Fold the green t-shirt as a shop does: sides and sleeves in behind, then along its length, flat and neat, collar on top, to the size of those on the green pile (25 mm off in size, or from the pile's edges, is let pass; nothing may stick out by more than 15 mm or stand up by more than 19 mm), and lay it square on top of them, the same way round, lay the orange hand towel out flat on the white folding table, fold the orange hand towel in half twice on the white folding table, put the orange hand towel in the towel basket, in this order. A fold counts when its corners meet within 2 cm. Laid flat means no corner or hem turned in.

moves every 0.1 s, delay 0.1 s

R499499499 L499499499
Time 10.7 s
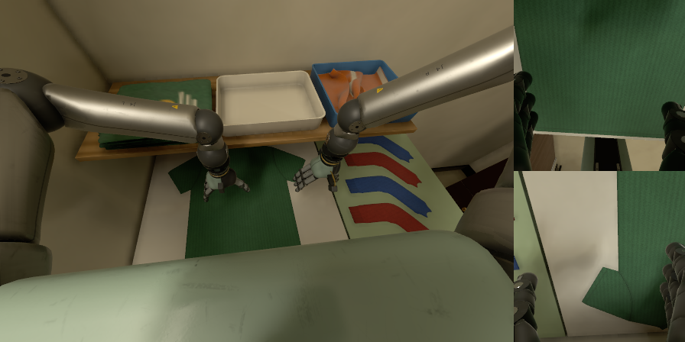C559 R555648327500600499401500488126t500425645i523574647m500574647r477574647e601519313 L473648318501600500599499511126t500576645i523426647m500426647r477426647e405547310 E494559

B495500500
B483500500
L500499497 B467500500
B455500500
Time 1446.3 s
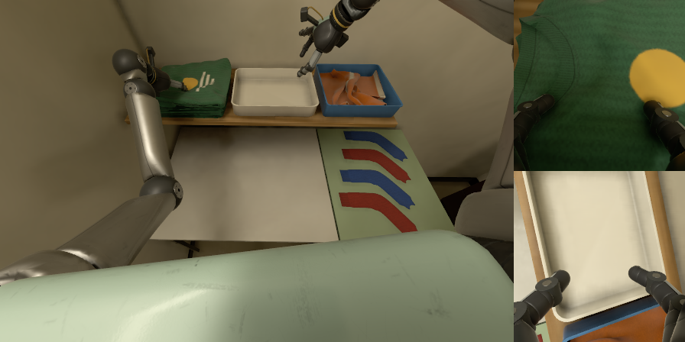C559 R537581404461586533515471594060t500460645i523601631m500538647r477603629e601525315 L413609413499573568600503498092t500556645i523397629m500446647r477397629e438606295 E494559

Lt500500499
L499500499
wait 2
L499500496
L499500493t500499501
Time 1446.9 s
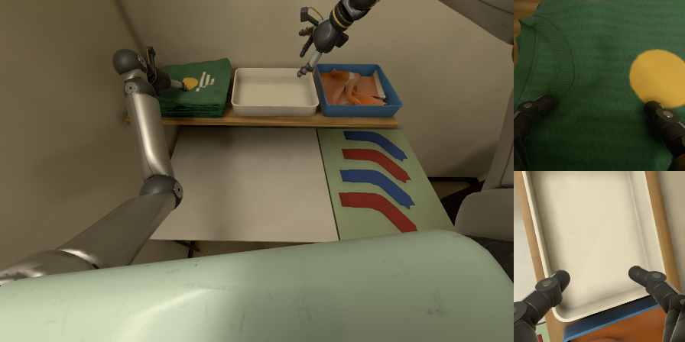C559 R537581404461586533515471594060t500460645i523601631m500538647r477603629e601525315 L413609413499573568600503498092t500556644i523397629m500446647r477397629e438606295 E494559

L499500492
L500500491
L500500491
L499501491
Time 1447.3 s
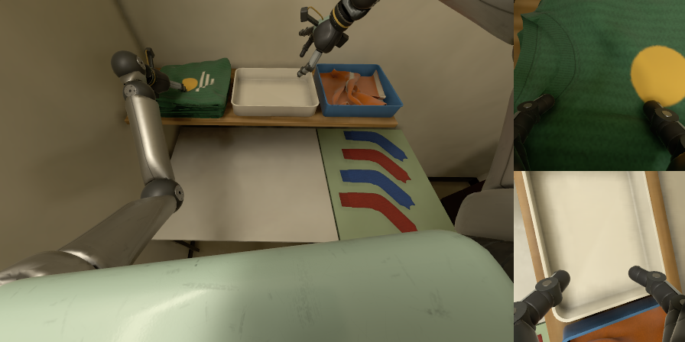C559 R537581404461586533515471594060t500460645i523601631m500538647r477603629e601525314 L413609410499573568600503499092t500555645i523397629m500446647r477397629e438608293 E494559

L499501491
L499501491
L499501491t500501500
L499501491
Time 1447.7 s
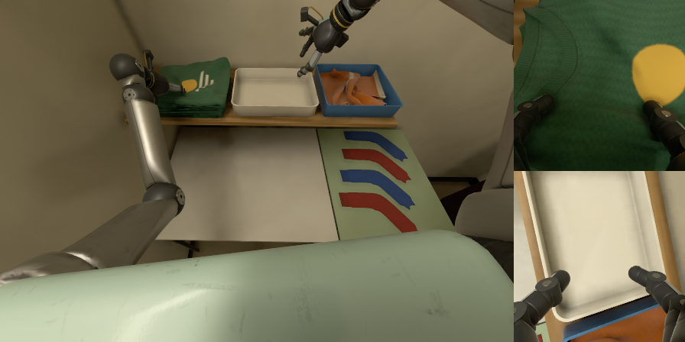C559 R537581404461586533515471594060t500460645i523601631m500538647r477603629e601525315 L413609407498573568600503499091t500555645i523397629m500446647r477397629e439610291 E494559

L499501491
L500501491
L500501491
L499501490t500501500
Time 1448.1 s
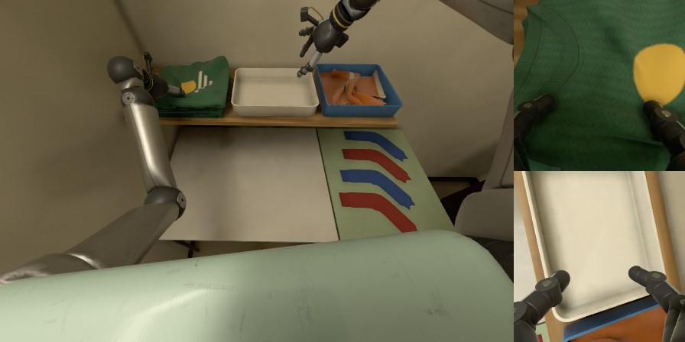C559 R537581404461586533515471594060t500460645i523601631m500538647r477603629e601525315 L413609404498573568600503499092t500555645i523397629m500446647r477397629e439612289 E494559

L499501490
L499501491
Lt500501500
hold
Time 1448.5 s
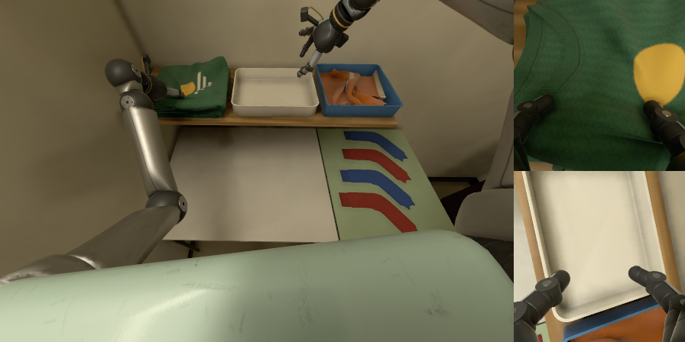C559 R537581404461586533515471594060t500460645i523601631m500538647r477603629e601525315 L412609401498573568600503499092t500556645i523397629m500446647r477397629e440613288 E494559

hold
L500501500
L500501502
L500501503
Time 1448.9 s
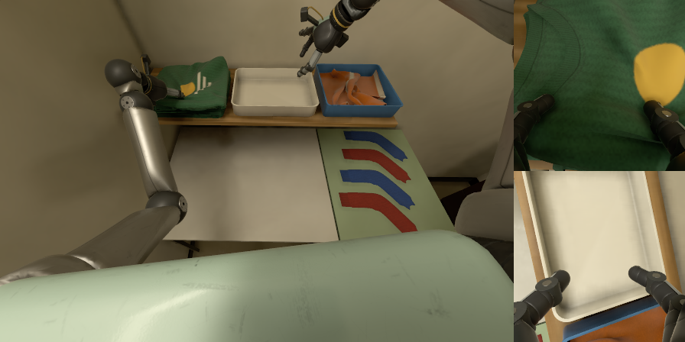C559 R537581404461586533515471594060t500460645i523601631m500538647r477603629e601525315 L413609401498573568600503499092t500556645i523397629m500446647r477397629e440613288 E494559

L500501505
L500501506
L499501506
L499501506
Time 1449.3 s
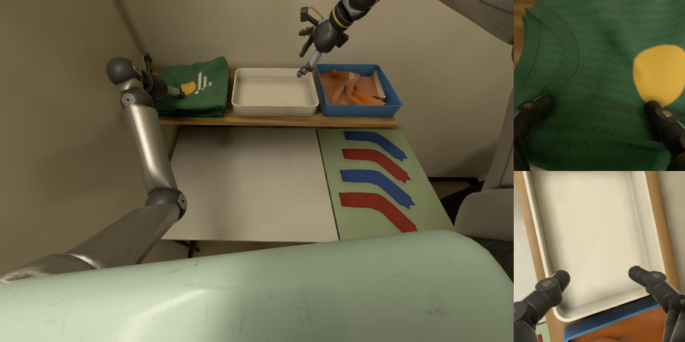C559 R537581404461586533515471594060t500460645i523601631m500538647r477603629e601525315 L413609404499573568600503498093t500556645i523397629m500446647r477397629e440612290 E494559

L500501505
L500501505
L499501506t500499500
L499501506
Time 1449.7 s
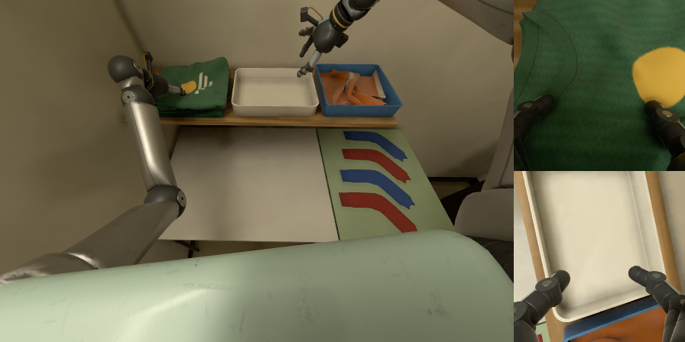C559 R537581404461586533515471594060t500460645i523601631m500538647r477603629e601525315 L413609406499573568600503498093t500557645i523397629m500446647r477397629e439611291 E494559

L500502506
L500502505
L499501505t500499500
hold
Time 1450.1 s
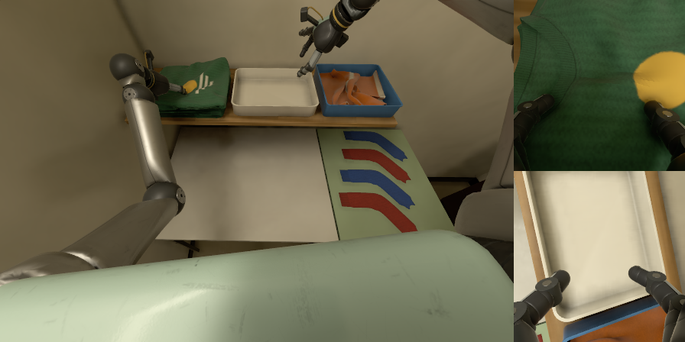C559 R537581404461586533515471594060t500460645i523601631m500538647r477603629e601525315 L413609408499573568600503498093t500556645i523397629m500446647r477397629e439609293 E494559

hold
hold
hold
L500493499t500498501
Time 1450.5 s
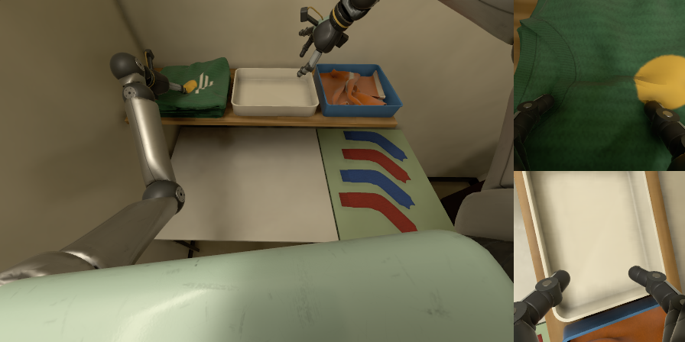C559 R537581404461586533515471594060t500460645i523601631m500538647r477603629e601525315 L413609409499573568600503498093t500556645i523397629m500446647r477397629e439609293 E494559

L500484499
L500477499501500502500
L501475498501500503500t500501500
R500498497 L503473497500499504500t500501500
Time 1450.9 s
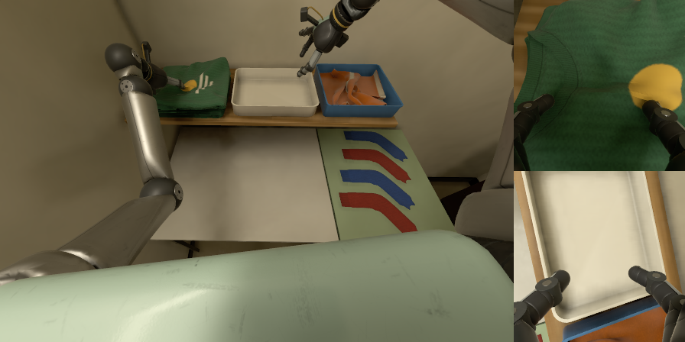C559 R537581404461586533515471594060t500460645i523601631m500538647r477603629e601525314 L413603409498573568600505498091t500555645i523397629m500446647r477397629e438607294 E494559

L506472498500499505500
L509473499500500505500
L512474499500500505500
L514475499501500505500
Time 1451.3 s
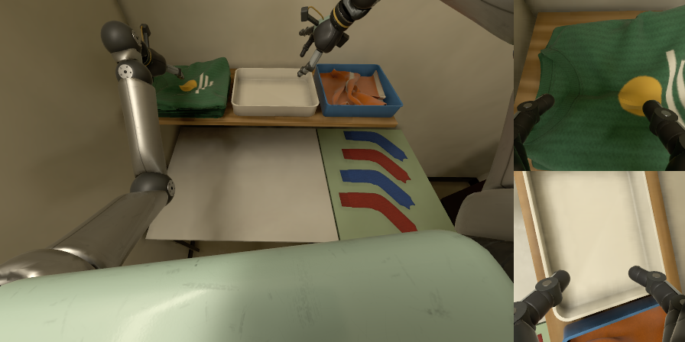C559 R537581404461586533515471594060t500460645i523601631m500538647r477603629e601525315 L417590409491573568599513499092t500555645i523397629m500446647r477397629e432603298 E494559

L515477500501500504500
L515480500500500504500
L514483500500500504500
L509489499
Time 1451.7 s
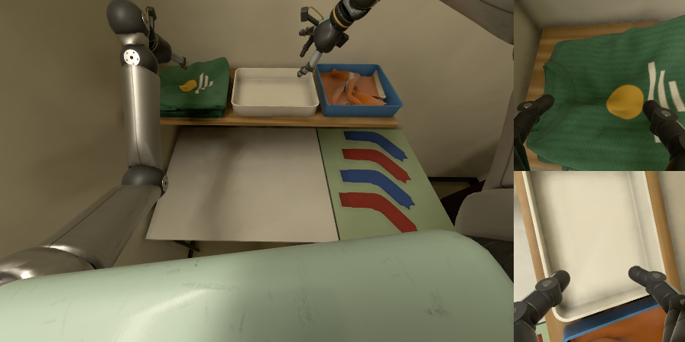C559 R537581404461586533515471594060t500460645i523601631m500538647r477603629e601525314 L424581409486571569598519499092t500555645i523397629m500446647r477397629e429598300 E494559

hold
hold
hold
hold
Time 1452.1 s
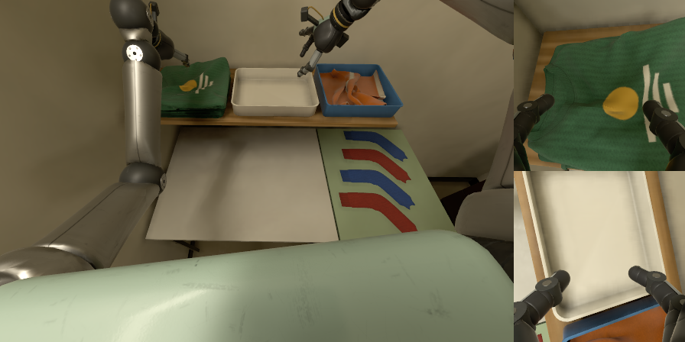C559 R537581404461586533515471594060t500460645i523601631m500538647r477603629e601525314 L425580409486571569598520499092t500555645i523397629m500446647r477397629e429598301 E494559

hold
L500500498
hold
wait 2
B502500499
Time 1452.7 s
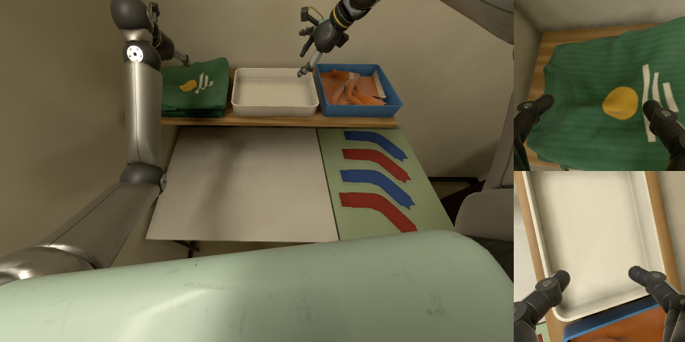C559 R537581404461586533515471594060t500460645i523601631m500538647r477603629e601525314 L425581409486571569598520499092t500555645i523397629m500446647r477397629e429598301 E494559

B510499498
B521497497
B530496495
B536496493
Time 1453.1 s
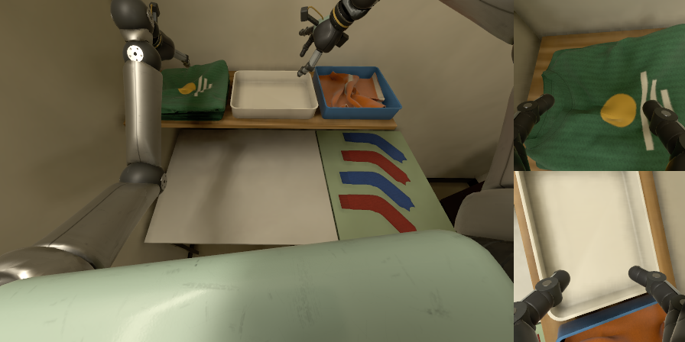C559 R537580405461586533515470594060t500460645i523601631m500538647r477603629e601525316 L425580410486571569598520499092t500555645i523397629m500446647r477397629e429598302 E494559

B540495493
B541495493
B538495493
B531496494
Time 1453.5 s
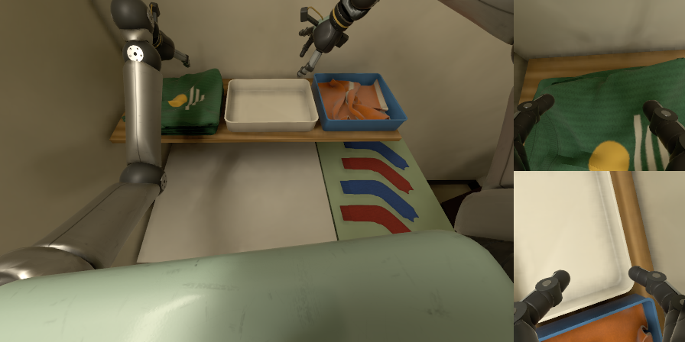C559 R537581404461586533515471595060t500460645i523601631m500538647r477603629e601525312 L425581409486572568598520499092t500555645i523397629m500446647r477397629e429598297 E494559

B522497496
B511499498
hold
hold
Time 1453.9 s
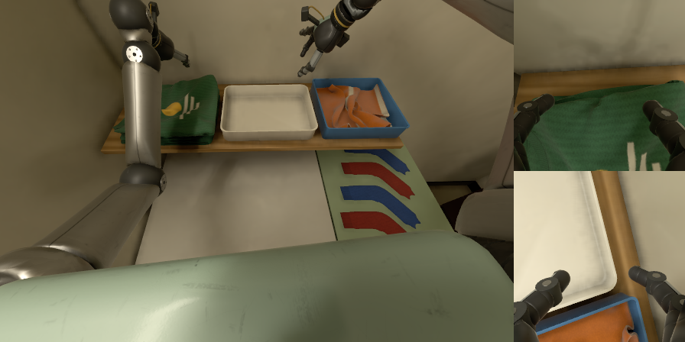C559 R537581403461586533515471594060t500460645i523601631m500538647r477603629e602525312 L425581408486572569598520499092t500555645i523397629m500446647r477397629e429598299 E494559

hold
hold
hold
hold
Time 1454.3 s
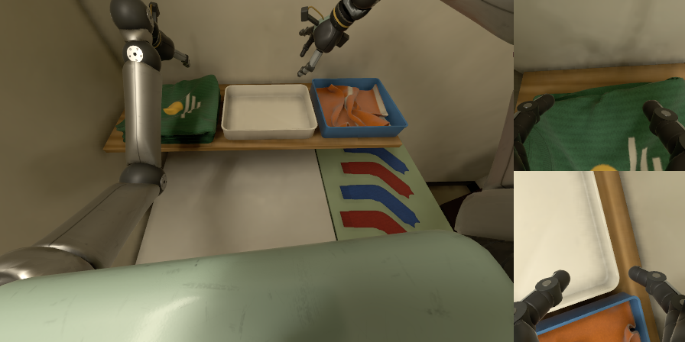C559 R537581404461586533515471594060t500460645i523601631m500538647r477603629e601525315 L425581409486571569598520499092t500555645i523397629m500446647r477397629e429598301 E494559

hold
hold
hold
L498499497
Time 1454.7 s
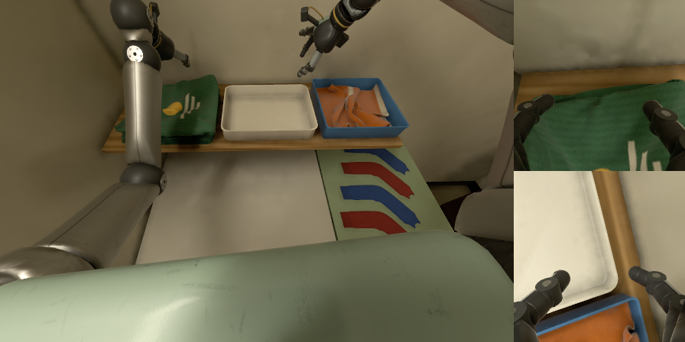C559 R537581404461586533515471594060t500460645i523601631m500538647r477603629e601525314 L425581409486571569598520499092t500555645i523397629m500446647r477397629e429598300 E494559

L494504498500500499500
L490509499500499498500
L488511498500499497500
L488511497500499497500
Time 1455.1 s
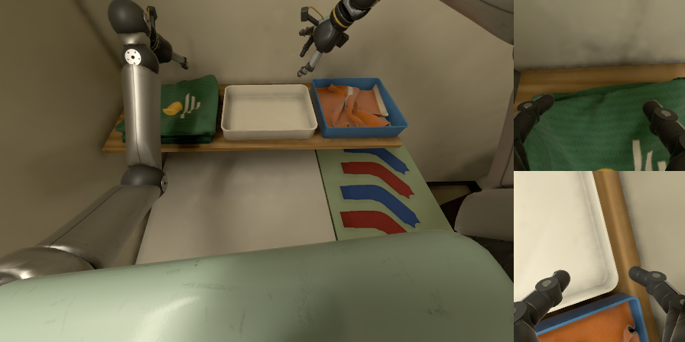C559 R537581404461586533515471594060t500460645i523601631m500538647r477603629e601525314 L422583409487572568598518500092t500555645i523397629m500446647r477397629e429599300 E494559

L488512496500499497500
L488513497500499497500
L489515497500499497500
L490516497500499496500
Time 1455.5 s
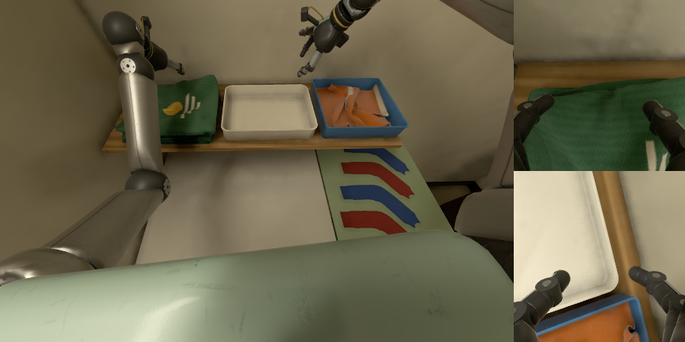C559 R537581404461586533515471594060t500460645i523601631m500538647r477603629e601525315 L417590408490573568599513501092t500555645i523397629m500446647r477397629e431603297 E494559

L492516498500499496500
L494517498500499497500
L496517498500500497500
L497516497501500497500
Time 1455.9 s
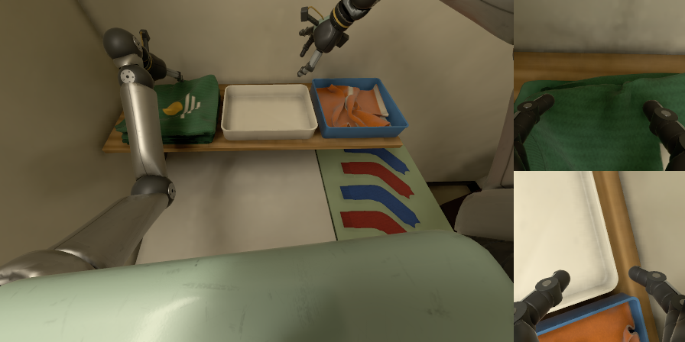C559 R537581404461586533515471594060t500460645i523601631m500538647r477603629e601525314 L414597408493573568600508502092t500555645i523397629m500446647r477397629e433605295 E494559

L497516497500500497500
L498515498500500498500
L499514498500500498500
L499513498500499498500
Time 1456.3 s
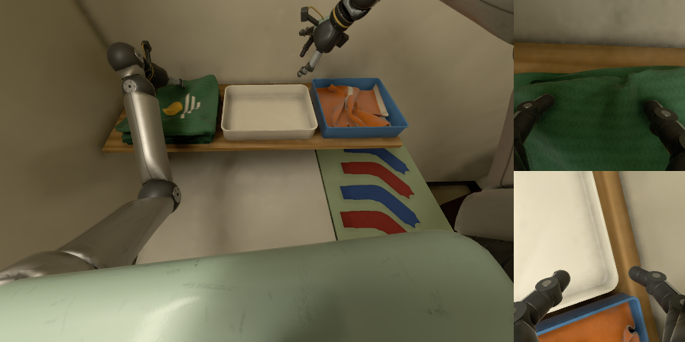C559 R537581404461586533515471594060t500460645i523601631m500538647r477603629e601525314 L414605408496573568600504502092t500555645i523397629m500446647r477397629e437608293 E494559

L499507499
hold
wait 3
L499500499
L499501500
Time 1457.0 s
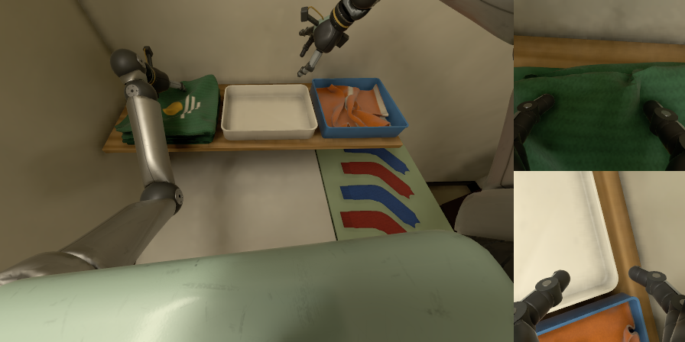C559 R537581404461586533515471594060t500460645i523601631m500538647r477603629e601525315 L413607408496573568600503503092t500555645i523397629m500446647r477397629e438609293 E494559

L499501500
L500501500
hold
L499501500t500501499
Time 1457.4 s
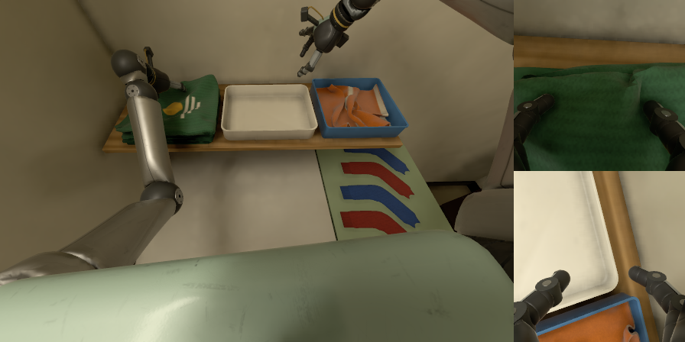C559 R537581404461586533515471594060t500460645i523601631m500538647r477603629e601525315 L413607408496573568600503503092t500555645i523397629m500446647r477397629e438609293 E494559

L499501500m500501500
hold
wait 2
L499500500
hold
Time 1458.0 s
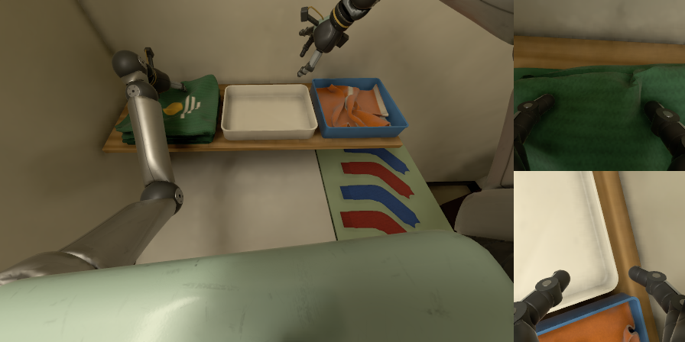C559 R537581404461586533515471594060t500460645i523601631m500538647r477603629e601525315 L413608409496573568600503503092t500556644i523397629m500446647r477397629e438609293 E494559

Lt500500501
L500501499
hold
Lt500499500
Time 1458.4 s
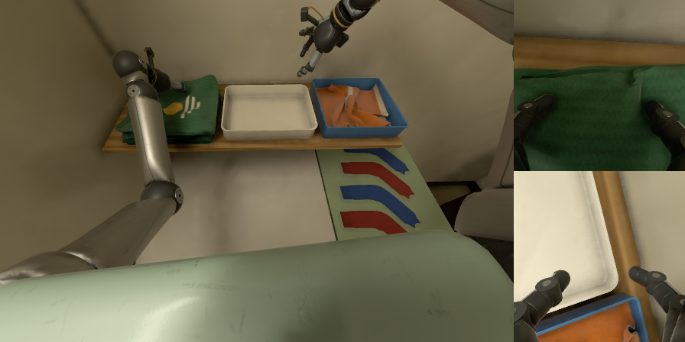C559 R537581404461586533515471594060t500460645i523601631m500538647r477603629e601525315 L413608409496573568600503503092t500556645i523397629m500446647r477397629e438609293 E494559

L499500499
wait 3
L499500500
hold
hold
L499501499
Lm500499500
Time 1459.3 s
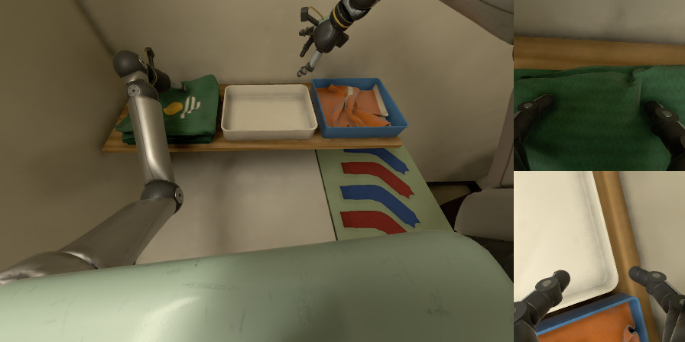C559 R537581404461586533515471594060t500460645i523601631m500538647r477603629e601525315 L413608409496573568600503503092t500556645i523397629m500446647r477397629e438609293 E494559

hold
hold
L499500501
L499500503t500500501
L499500504
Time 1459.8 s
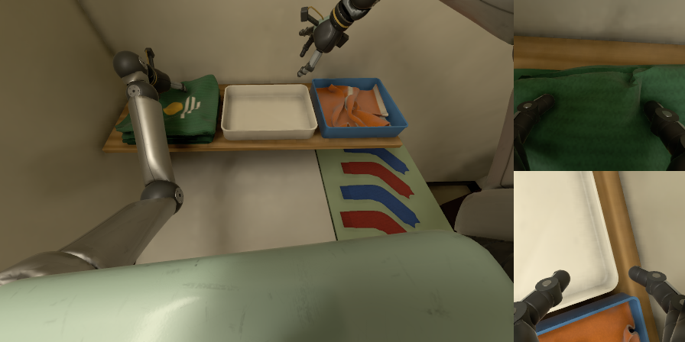C559 R537581404461586533515471594060t500460645i523601631m500538647r477603629e601525315 L413608410496573568600503503092t500556645i523397629m500446647r477397629e438608293 E494559

L499500504
L499500503m500501500
L499500503t500499500
L499500504
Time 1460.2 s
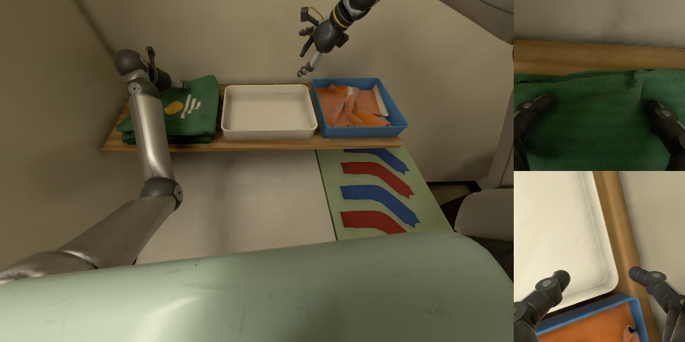C559 R537581404461586533515471594060t500460645i523601631m500538647r477603629e601525315 L413608412496573568600503503093t500556645i523397629m500446647r477397629e438607294 E494559

L499500504
hold
hold
hold
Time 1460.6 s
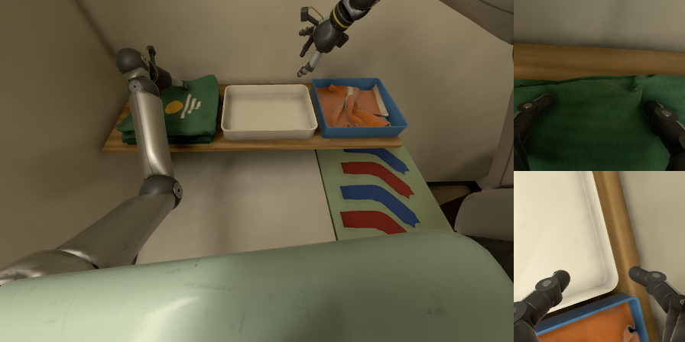C559 R537581404461586533515471594060t500460645i523601631m500538647r477603629e601525315 L413608413496573568600502503092t500556645i523397629m500446646r477397629e438606295 E494559

R499499498 Lt500499499
hold
L500494499
L499487499
L499483499
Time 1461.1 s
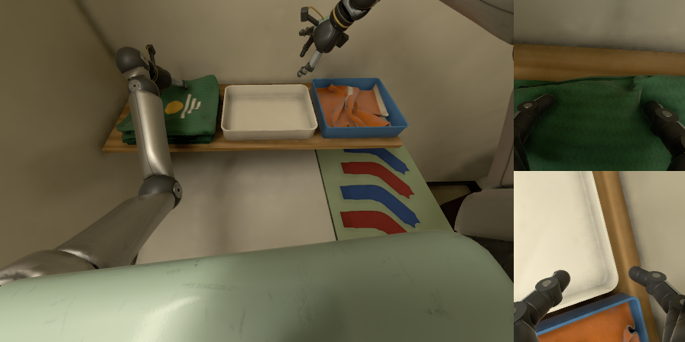C559 R537581404461586533515471594060t500460645i523601631m500538647r477603629e601525314 L413606413496573568600503503091t500555644i523397629m500446647r477397629e437605296 E494559

L499484498t500501500
L502485498
L504487499
L509487499500501501500
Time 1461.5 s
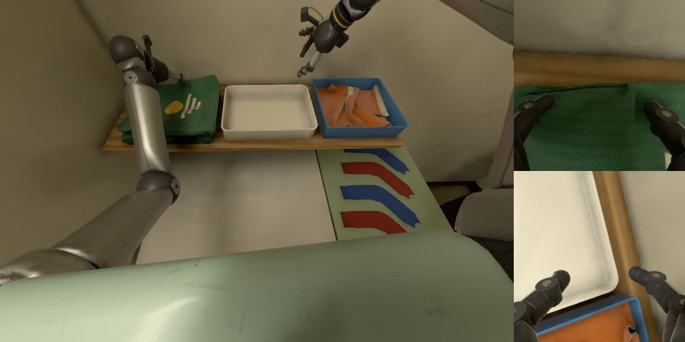C559 R537581404461586533515471594060t500460645i523601631m500538647r477603629e601525314 L414600413496573568600503503091t500555645i523397629m500446647r477397629e436603298 E494559

L514488499500501502500
L519489500
L522490501501499501500
L523492501501500501500
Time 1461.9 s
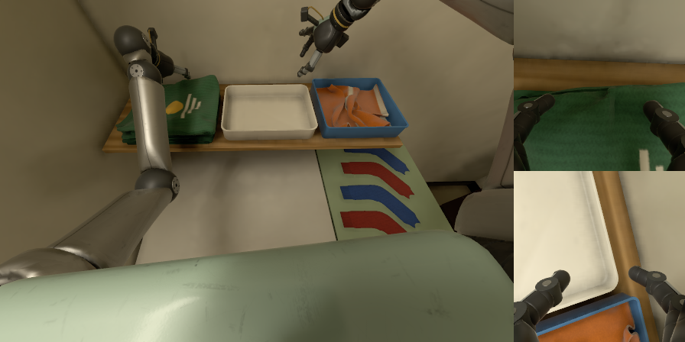C559 R537581404461586533515471594060t500460645i523601631m500538647r477603629e601525314 L422596414495573568600505502091t500555645i523397629m500446647r477397629e436602298 E494559

L522495500500500501500
L523498501500500500500
L523502502500500498500
L521504502
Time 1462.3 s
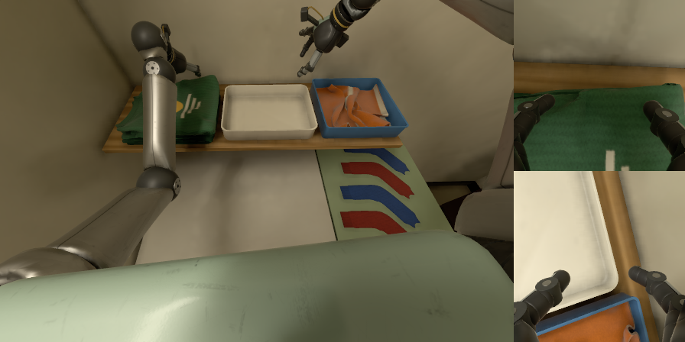C559 R537581404461586533515471594060t500460645i523601631m500538647r477603629e601525314 L431595415494573568600505503091t500555645i523397629m500446647r477397629e437601299 E494559

L517505502500500498500
L510507501
L504509499
L500512498
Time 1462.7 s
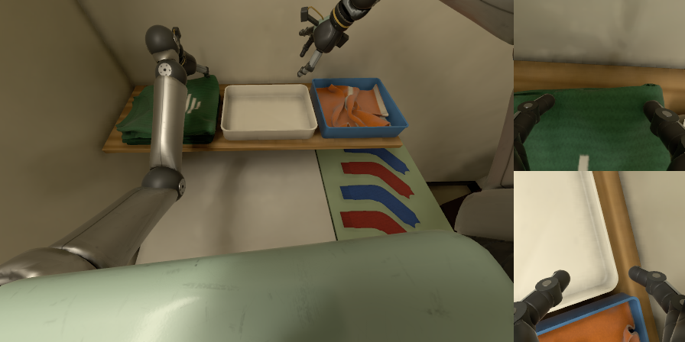C559 R537581404461586533515471594060t500460645i523601631m500538647r477603629e601525314 L438598416496573568600503503091t500555645i523397629m500446647r477397629e440602299 E494559

L499515499
L499517499
L500517498
L500512498
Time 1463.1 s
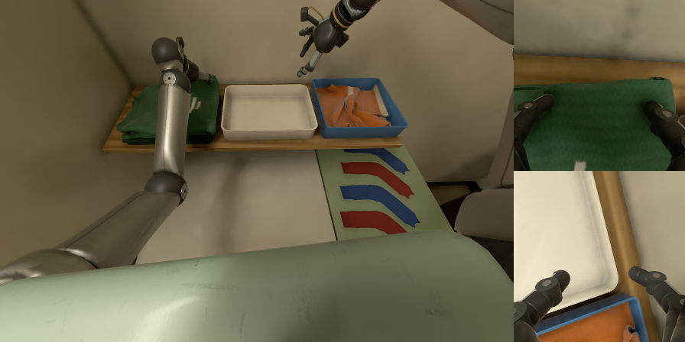C559 R537581404461586533515471594060t500460645i523601631m500538647r477603629e601525314 L438606416496573568600503503091t500555645i523397629m500446647r477397629e442605296 E494559

hold
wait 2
L499500499t500501501
L499501500
L499501500
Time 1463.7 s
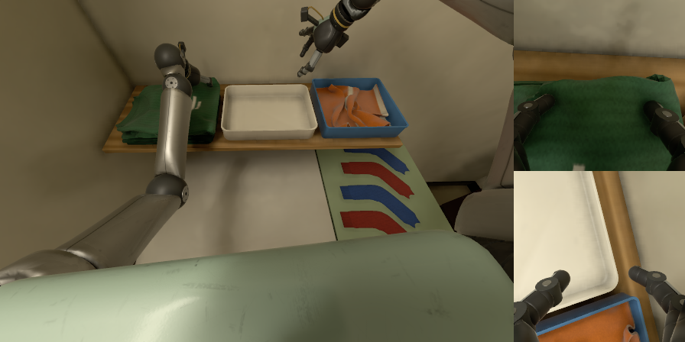C559 R537581404461586533515471594060t500460645i523601631m500538647r477603629e601525315 L438607416496573568600503503092t500556645i523397629m500446647r477397629e442605296 E494559

L499501500
L499501500
L499501500
hold
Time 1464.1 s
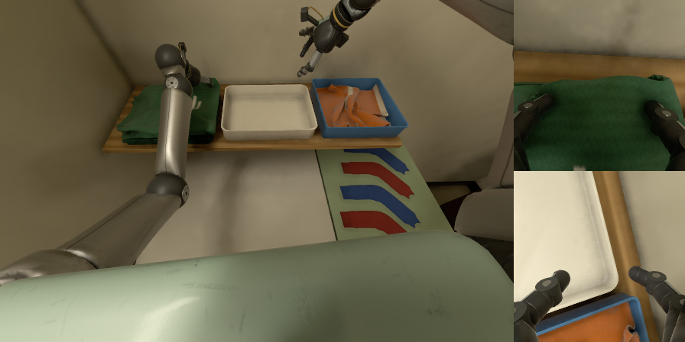C559 R537581404461586533515471594060t500460645i523601631m500538647r477603629e601525315 L438608417496573568600503503092t500556645i523397629m500446647r477397629e442605296 E494559

Lt500499500
L499501500
hold
Lt500500499
Lr500501500
hold
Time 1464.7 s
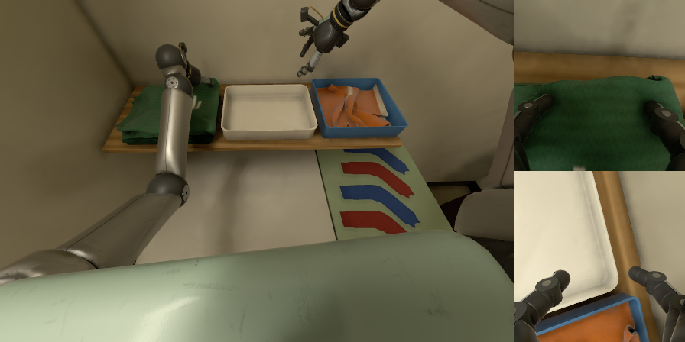C559 R537581404461586533515471594060t500460645i523601631m500538647r477603629e601525315 L438608417496573568600503502091t500555645i523397629m500446647r477397629e442605296 E494559

hold
L498501499
L498501500r500501501
Lr500502502
L499501500t500500501
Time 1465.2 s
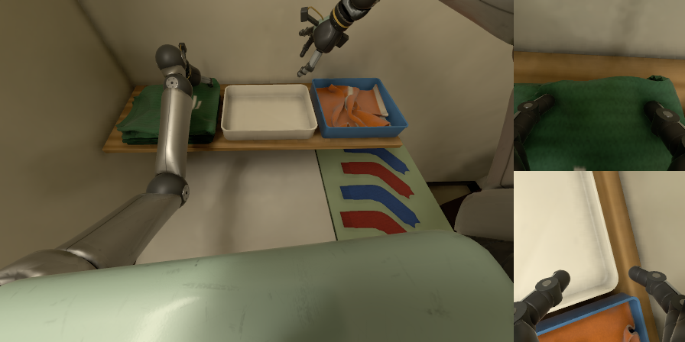C559 R537581404461586533515471594060t500460645i523601631m500538647r477603629e601525315 L438608418496573568600503502092t500556644i523397629m500446647r477397628e442605296 E494559

hold
Lr500501501
Lt500499501
hold
hold
hold
L498502500r500501501
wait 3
L499502500500500500500t500500499
hold
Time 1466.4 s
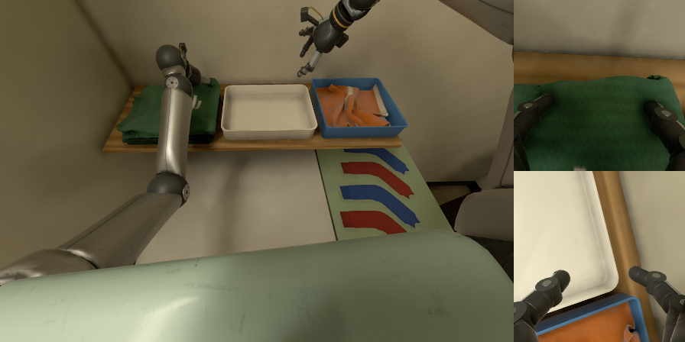C559 R537581404461586533515471594060t500460645i523601631m500538647r477603629e601525315 L438608418496573568600503502092t500556645i523397629m500446647r477397629e442605297 E494559

hold
L498501500
hold
L498497500t500500501
L499492500
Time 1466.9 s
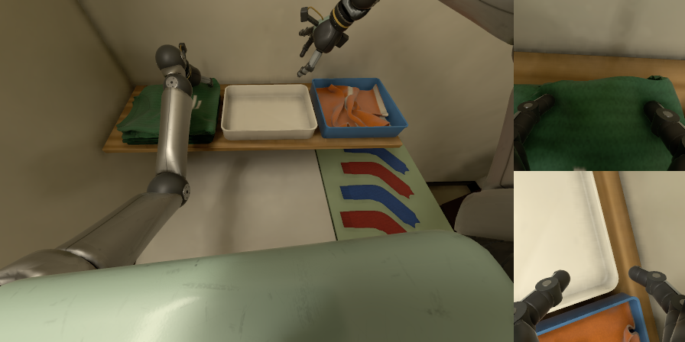C559 R537581404461586533515471594060t500460645i523601631m500538647r477603629e601525315 L438608418497573568600502502092t500556644i523397629m500446647r477398629e443605297 E494559

L499489500
L498487500r500500501
L498488501r500499500
L499488502501499500500
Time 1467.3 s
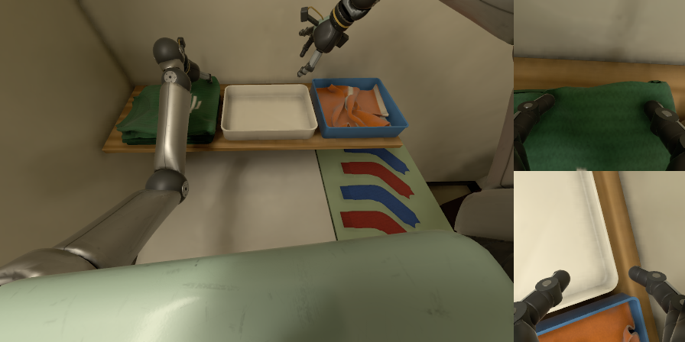C559 R537581404461586533515471594060t500460645i523601631m500538647r477603629e601525314 L438604418497573568600503502092t500556645i523397629m500446647r477398629e442603298 E494559

L500489506501498500500
L500491510501497500500
L500493513501497500500r500499499
L501495514501497500500
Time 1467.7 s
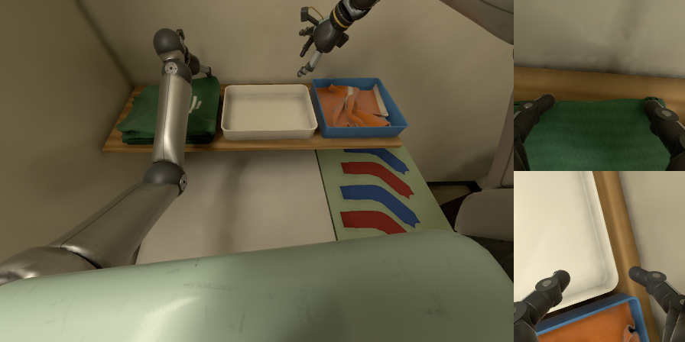C559 R537581404461586533515471594060t500460645i523601631m500538647r477603629e601525314 L438600423494572569600503505092t500556645i523397629m500446647r477399630e442599301 E494559

L501498514
L500503514
L499507511
L500508507
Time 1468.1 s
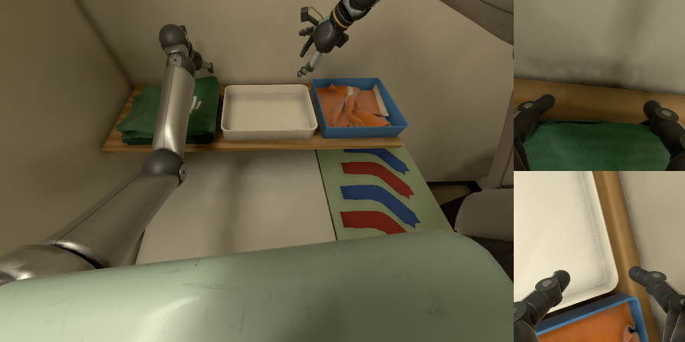C559 R537581404461586533515471594060t500460645i523601631m500538647r477603629e601525314 L439601430493572569600503508092t500556645i523397629m500446647r477399630e443592305 E494559

L500510503
L500510501
L500511500
L500512499
